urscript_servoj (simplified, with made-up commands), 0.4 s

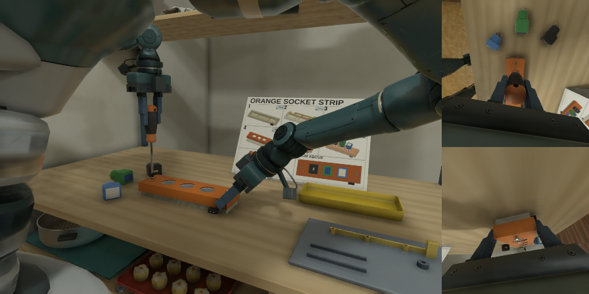R joints 57 48 -89 93 101 -35 -52, 460 -111 31, 14 66 -73, -98 21 1, 78. L joints 83 28 -82 86 83 -96 -55, 509 121 206, 0 2 -100, 92 -38 -1, 33. Torso joints 449. Base. Camera -140 -244 281, 95 24 -20, 25 -97 1
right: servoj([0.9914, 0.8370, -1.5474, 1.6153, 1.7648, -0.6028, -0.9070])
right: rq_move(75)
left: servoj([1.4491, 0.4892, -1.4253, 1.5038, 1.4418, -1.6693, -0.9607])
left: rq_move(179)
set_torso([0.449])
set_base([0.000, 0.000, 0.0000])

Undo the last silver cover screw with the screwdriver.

right: servoj([0.9925, 0.8366, -1.5481, 1.6151, 1.7647, -0.6038, -0.9064])
right: rq_move(98)
left: servoj([1.4018, 0.4810, -1.3605, 1.4863, 1.4099, -1.7096, -0.0148])
left: rq_move(255)
set_base([0.000, 0.000, -0.0002])
